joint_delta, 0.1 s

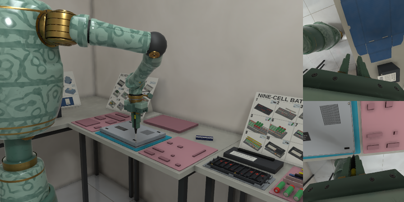R joints 81 56 -118 102 89 -64 -96, 391 -318 118, 2 0 -100, -22 -98 0, 12. L joints 42 90 -71 131 90 -79 18, 264 386 199, 1 0 -100, 76 64 1, 22. Torso joints 467. Base. Camera -633 -884 506, 88 42 -22, 43 -90 1

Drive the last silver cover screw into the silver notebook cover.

R493500508502498487813488 B500500500
